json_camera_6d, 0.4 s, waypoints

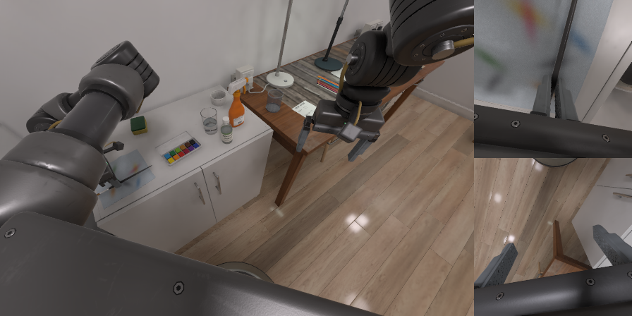R 212 -18 430, 0 61 79, -97 -19 15, 110. L -445 93 663, 0 61 80, 65 61 -46, 8. Base. Camera 617, 0 -61 -79
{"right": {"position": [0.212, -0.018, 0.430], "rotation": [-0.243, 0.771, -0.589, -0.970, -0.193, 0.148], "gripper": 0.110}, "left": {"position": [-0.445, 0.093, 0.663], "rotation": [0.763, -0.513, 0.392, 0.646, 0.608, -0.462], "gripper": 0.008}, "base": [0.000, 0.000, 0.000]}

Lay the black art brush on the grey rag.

{"right": {"position": [0.213, -0.017, 0.430], "rotation": [-0.243, 0.771, -0.589, -0.970, -0.193, 0.147], "gripper": 0.110}, "left": {"position": [-0.445, 0.094, 0.666], "rotation": [0.766, -0.510, 0.391, 0.642, 0.610, -0.464], "gripper": 0.006}, "base": [0.000, 0.000, 0.001]}
